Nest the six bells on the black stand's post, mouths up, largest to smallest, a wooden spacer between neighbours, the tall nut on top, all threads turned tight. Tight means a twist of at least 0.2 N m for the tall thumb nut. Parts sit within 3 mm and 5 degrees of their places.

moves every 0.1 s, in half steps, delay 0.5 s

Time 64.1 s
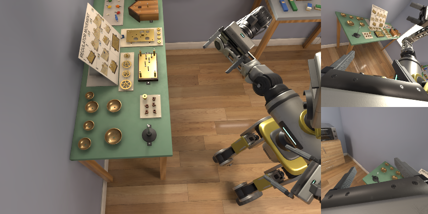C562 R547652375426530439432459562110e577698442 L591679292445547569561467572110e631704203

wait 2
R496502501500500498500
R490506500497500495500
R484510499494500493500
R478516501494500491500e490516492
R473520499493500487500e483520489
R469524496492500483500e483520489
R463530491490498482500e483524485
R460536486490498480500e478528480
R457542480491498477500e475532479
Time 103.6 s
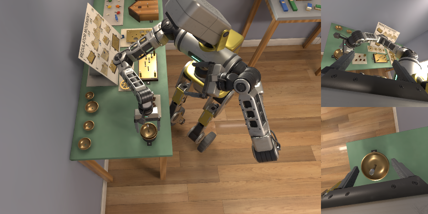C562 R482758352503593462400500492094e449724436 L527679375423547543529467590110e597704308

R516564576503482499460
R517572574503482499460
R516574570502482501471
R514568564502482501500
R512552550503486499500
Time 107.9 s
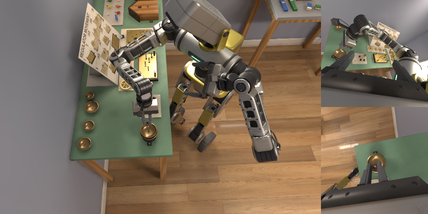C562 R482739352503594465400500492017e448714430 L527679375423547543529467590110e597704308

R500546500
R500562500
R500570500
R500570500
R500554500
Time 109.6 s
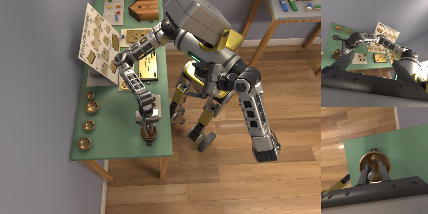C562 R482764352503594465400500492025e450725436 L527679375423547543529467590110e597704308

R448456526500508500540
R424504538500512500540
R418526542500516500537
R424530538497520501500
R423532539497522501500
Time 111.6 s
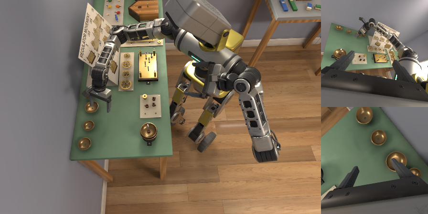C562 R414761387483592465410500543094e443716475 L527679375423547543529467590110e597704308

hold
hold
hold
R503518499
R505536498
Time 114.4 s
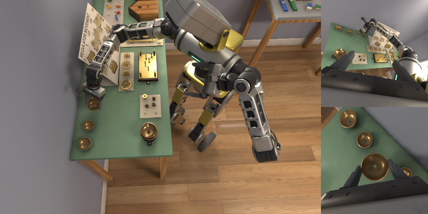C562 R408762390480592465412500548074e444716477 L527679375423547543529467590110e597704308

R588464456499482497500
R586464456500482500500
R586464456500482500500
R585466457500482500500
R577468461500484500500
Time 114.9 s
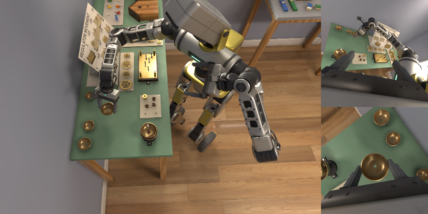C562 R429754379486592463406499534074e442716469 L527679375423547543529467590110e597704308

R568472466500484500500
R557478472500482500500
R551484476498480499500
R561490469499482497500
R569492464500484500500
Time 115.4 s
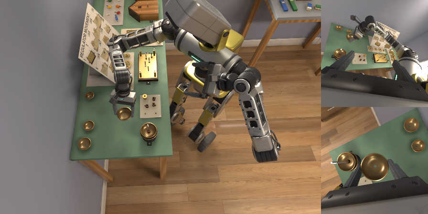C562 R455743366493592461401500516074e442716454 L527679375423547543529467590110e597704308

R561498469500488500500
R543504479500490500500
R522504490
hold
hold
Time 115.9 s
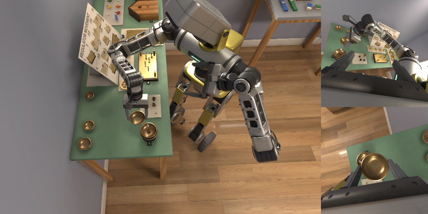C562 R472738357501592460400500499074e444715440 L527679375423547543529467590110e597704308

hold
hold
R500506500
R500514500
R500518500
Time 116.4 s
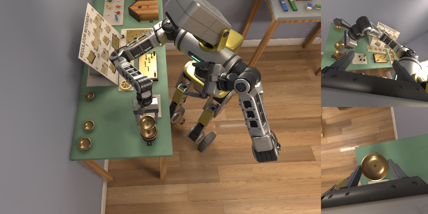C562 R482738352503592460400500492074e447715432 L527679375423547543529467590110e597704308

R500522500
R502536501
R500552500
R500560500
R500558500
R500544500
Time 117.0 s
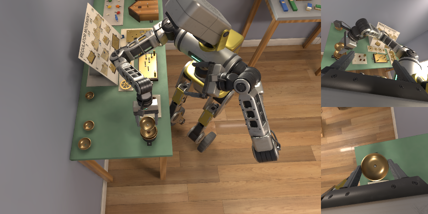C562 R482741352503592460400500492074e447717433 L527679375423547543529467590110e597704308

R499530502500500500512
R499514502
hold
R500500500
hold
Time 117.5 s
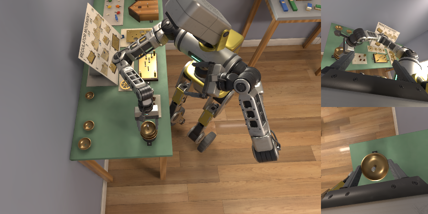C562 R482756352503592460400500492074e449723436 L527679375423547543529467590110e597704308

hold
R500476500
R500448500
R501422503
R501414513500498500500
R496450546502490501500
R494498578502480501460
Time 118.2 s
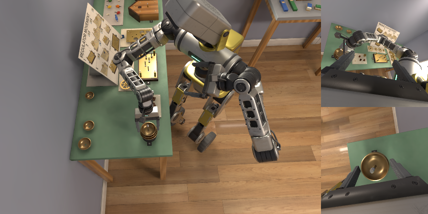C562 R482758352503592460400500492086e449725437 L527679375423547543529467590110e597704308

R492532586503474499460
R495546580504470500460
R496558578504470502481
R494564582504470502500
R495566585504470502500
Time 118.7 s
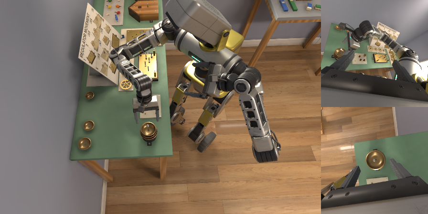C562 R482742359505592461401499486086e446717437 L527679375423547543529467590110e597704308

R495562580504472500500
R495548563504478500500
R497532544502486501500
R498516521
R500506506502498501500
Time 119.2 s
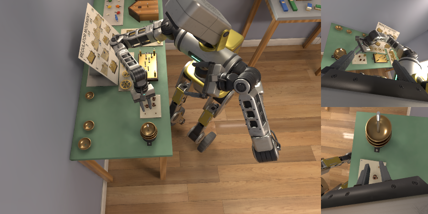C562 R480756382514593466409499460027e443721463 L527679375423547543529467590110e597704308

hold
R499500497500500500500
hold
R500502500
R500516500
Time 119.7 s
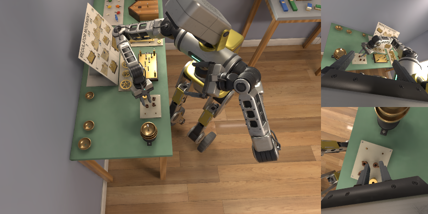C562 R479766395519594470415500447027e446719479 L527679375423547543529467590110e597704308

R500532500
R500538500
R500536500
R500520500
R500506500
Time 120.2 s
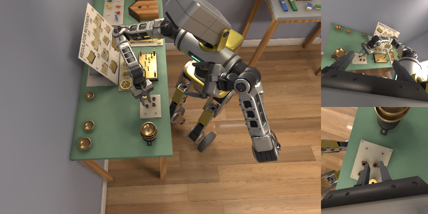C562 R479767395519594470416500446027e446720479 L527679375423547543529467590110e597704308

hold
R500500500500500500481
hold
hold
hold
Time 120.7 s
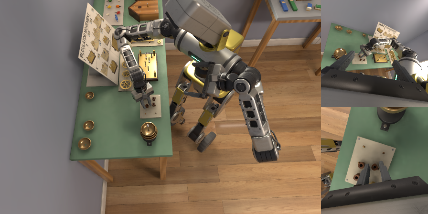C562 R479774395519594470416500446027e447723480 L527679375423547543529467590110e597704308

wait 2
R500478500
R499456497
R501444487
R504442476500502500500
R504448460500512500500
R504456450500520500500
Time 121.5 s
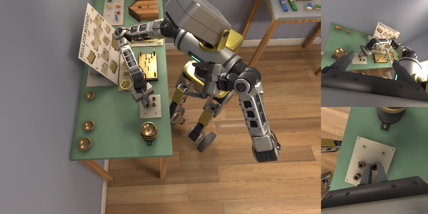C562 R479774395519594470416500446016e447723480 L527679375423547543529467590110e597704308

R505454437500524500500e489496422
R505446426500524500500
R504444422500524500500
R505446426500524500500
R505454437500524500500
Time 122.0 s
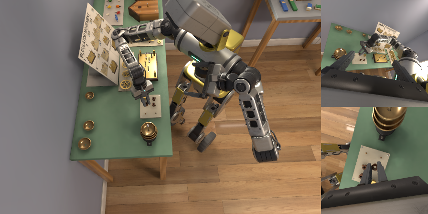C562 R479762391518594470415500448016e444720473 L527679375423547543529467590110e597704308

R503464447497524501500
R503470447497522501500
R504476443500518500500
R504488448500514500500
R504498458500510500500
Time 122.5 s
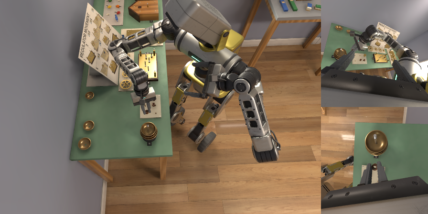C562 R481746370510594467404500471016e443718449 L527679375423547543529467590110e597704308

R501500477
hold
R500500500
hold
R500502500
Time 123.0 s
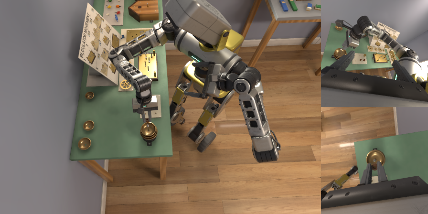C562 R482739355504594466401500489016e446714432 L527679375423547543529467590110e597704308

R500508500
R500514500
R500518500
R500522500
R500536500
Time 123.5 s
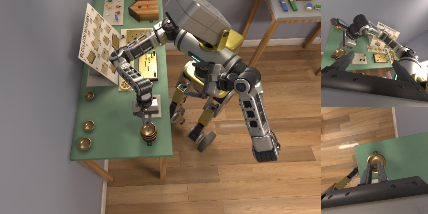C562 R482739352503594465400500491016e448714430 L527679375423547543529467590110e597704308

R500550500
R500558500
R500558500
R499546502
R499528502500500500510
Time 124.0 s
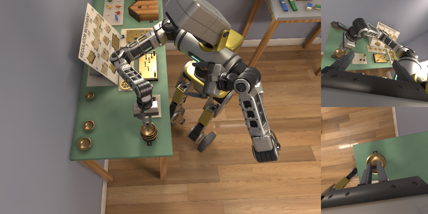C562 R482744352503594465400500491016e448716431 L527679375423547543529467590110e597704308

R500512500500500500509
hold
hold
hold
hold
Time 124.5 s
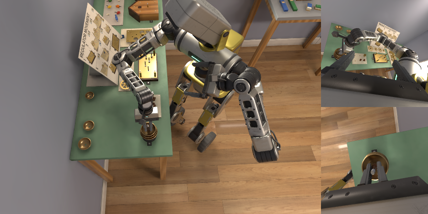C562 R482757352503594466400500491016e449722434 L527679375423547543529467590110e597704308

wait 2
R500478500
R500452500
R498426499
R490416498500502500500
R459434494497508501500
